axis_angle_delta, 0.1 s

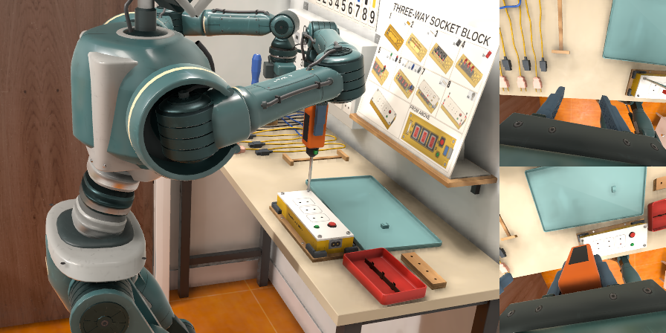R 444 138 211, 1 0 -100, 0 -100 0, 42. L 443 343 192, 1 0 -100, -17 -98 0, 66. Base. Camera -215 -1203 732, 33 86 -39, 94 -33 6

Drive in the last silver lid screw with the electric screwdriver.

right position: 0.0 0.0 -0.8; rotation: 0.98 -0.21 0.05 0.2; gripper: 2.9
left position: 0.0 0.0 0.0
base: 0.0 0.0 0.0
